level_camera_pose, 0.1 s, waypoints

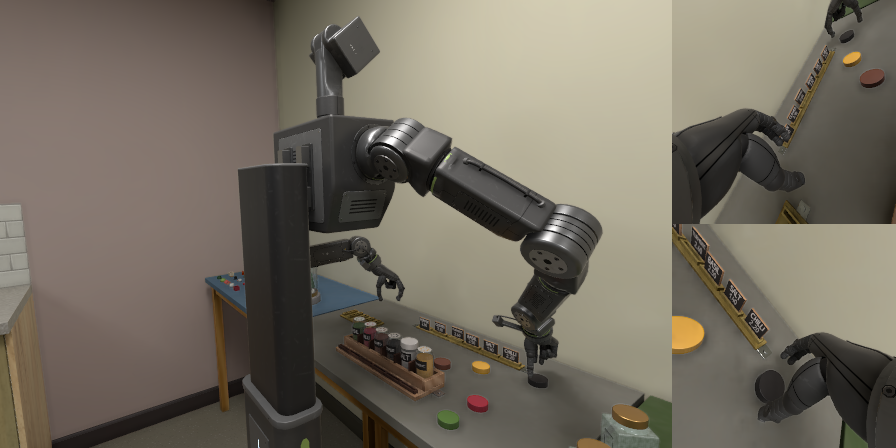R 485 474 878, -1 100 0, 65 1 76, 68, tips 13 -1 105, 20 79 105, 5 79 105, -9 33 56, -18 33 50. L 166 384 1187, 0 100 0, -100 0 -7, 45, tips 13 -10 105, 20 -68 105, 6 -68 106, -9 -34 55, -18 -33 50. Base. Camera 1341, 0 11 99, 100 3 0
R621619470499600500565501576068t500500500i500500500m500500500r500500500l500500500 L541596547500600500400500493045t500500500i500500500m500500500r500500500l500500500 B500500500

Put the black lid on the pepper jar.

R623621469500600500566500575067l501500499 L541596547500600500400500493046i500501500 B500499500
